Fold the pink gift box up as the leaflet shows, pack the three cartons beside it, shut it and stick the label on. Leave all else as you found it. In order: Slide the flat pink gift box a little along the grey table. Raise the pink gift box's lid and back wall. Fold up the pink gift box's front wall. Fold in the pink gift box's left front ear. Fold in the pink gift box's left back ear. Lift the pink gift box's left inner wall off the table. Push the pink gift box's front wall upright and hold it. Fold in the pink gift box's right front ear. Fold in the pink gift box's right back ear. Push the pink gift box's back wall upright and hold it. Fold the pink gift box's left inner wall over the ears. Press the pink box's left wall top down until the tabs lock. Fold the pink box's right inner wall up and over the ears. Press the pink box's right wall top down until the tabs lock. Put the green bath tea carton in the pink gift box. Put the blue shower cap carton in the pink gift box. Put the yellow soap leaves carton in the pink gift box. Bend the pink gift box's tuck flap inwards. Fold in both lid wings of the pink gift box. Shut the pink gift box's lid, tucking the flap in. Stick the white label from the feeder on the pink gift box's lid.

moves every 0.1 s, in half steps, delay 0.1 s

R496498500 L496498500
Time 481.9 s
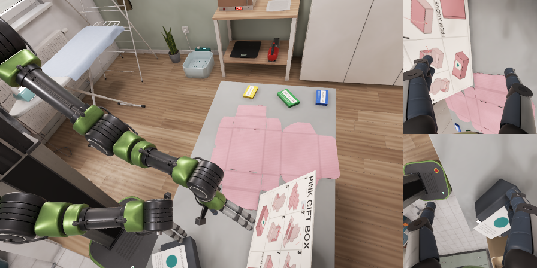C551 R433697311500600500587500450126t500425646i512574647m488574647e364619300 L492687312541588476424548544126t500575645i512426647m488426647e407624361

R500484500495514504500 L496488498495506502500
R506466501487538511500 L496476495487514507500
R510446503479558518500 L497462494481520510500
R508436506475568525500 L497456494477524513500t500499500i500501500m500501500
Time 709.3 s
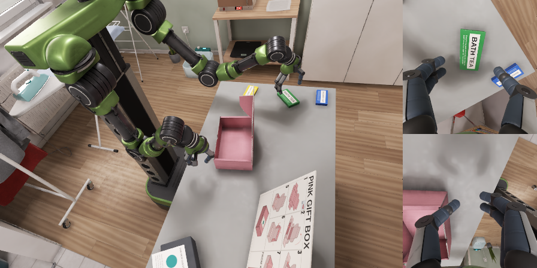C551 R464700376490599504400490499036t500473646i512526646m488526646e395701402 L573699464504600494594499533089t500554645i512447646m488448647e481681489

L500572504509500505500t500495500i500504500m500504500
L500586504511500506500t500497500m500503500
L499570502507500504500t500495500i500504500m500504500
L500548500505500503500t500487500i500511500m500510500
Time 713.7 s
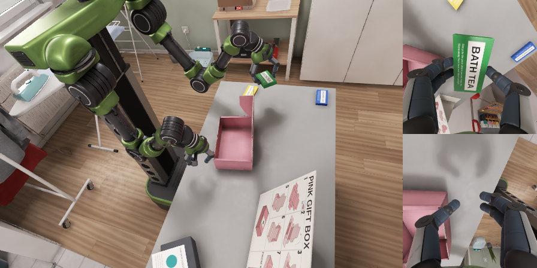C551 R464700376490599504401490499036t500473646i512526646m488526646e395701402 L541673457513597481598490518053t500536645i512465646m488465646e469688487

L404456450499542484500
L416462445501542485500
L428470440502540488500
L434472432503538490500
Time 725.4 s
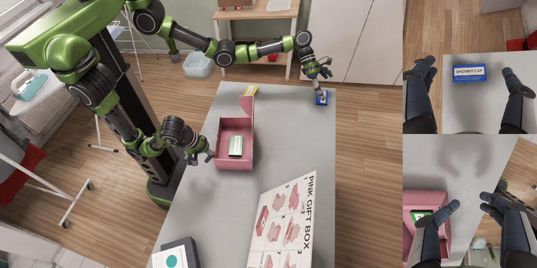C551 R464700376490599504401490499036t500473646i512526646m488526646e395701402 L612701458557579478456506410123t500571646i512430647m488430647e502662498

hold
L500516500501498503500t500498501i500502501m500502501
L504544505502494505500t500494502i500505502m500505502
L504566505503494508500t500499500i500501500m500501500
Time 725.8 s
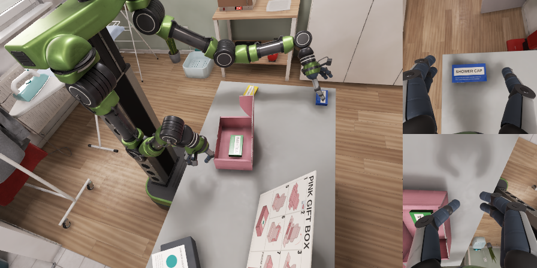C551 R464700376490599504401490499036t500473646i512526646m488526646e395701402 L612702458556580479457507410122t500570646i512431647m488431647e502662498

L501570503503494508500t500492502i500506501m500506501
L499554502t500500499i500500499m500500499
L497536501503498504500t500498499i500502499m500502499
L497524501t500500498i500502499m500501499
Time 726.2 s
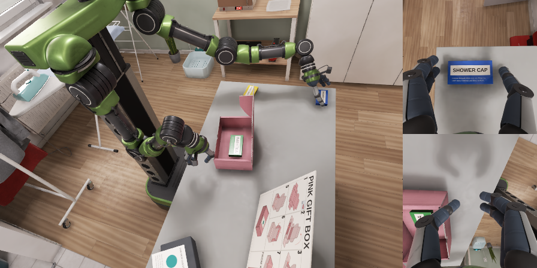C551 R464700376490599504401490499036t500473646i512526646m488526646e395701402 L613713459554582481459506409113t500565647i512435648m488435648e504659497

L497518501t500498499i500503499m500503499
L497512501t500499500i500501500m500501500
L496506500t500491501i500506501m500506501
Lt500498500i500501500m500501500
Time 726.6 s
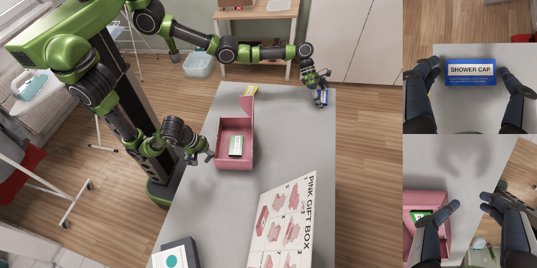C551 R464700376490599504400490499036t500473646i512526646m488526646e395701402 L613717459553583482460506409110t500564646i512437647m488437647e505657497

Lt500495501i500505501m500504501
Lt500502499i500499499m500499499
Lt500503499
Lt500498499i500502499m500502499
Lt500489500i500511500m500510500
Lt500496500i500502500m500502500
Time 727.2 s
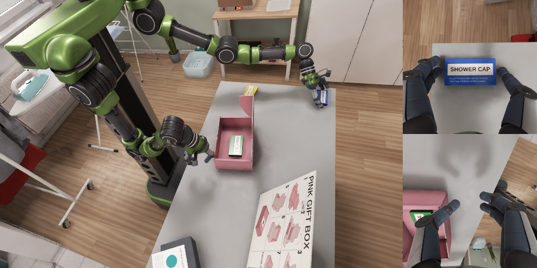C551 R464700376490599504401490499036t500473646i512526646m488526646e395701402 L613717459553583482460506409105t500562645i512440647m488440647e505657497

Lt500493501i500505501m500505501
Lt500490501i500507501m500508501
hold
Lt500491500m500508500
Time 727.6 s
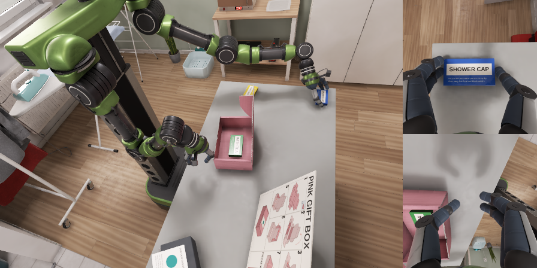C551 R464700376490599504400490499036t500473646i512526646m488526646e395701402 L613717458553583482460506409091t500554646i512447647m488445647e505657497

Lt500492500i500504500m500509500
Lt500492500m500510500
Lt500492500i500504499m500511500
Lm500510500
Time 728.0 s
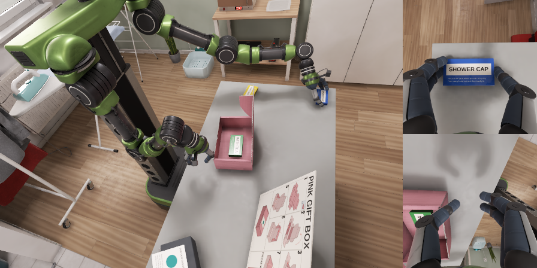C551 R464700376490599504400490499036t500473646i512526646m488526646e395701402 L613717458553583482460506409086t500552646i512452648m488446647e505657497

hold
hold
L497480501
L497460501
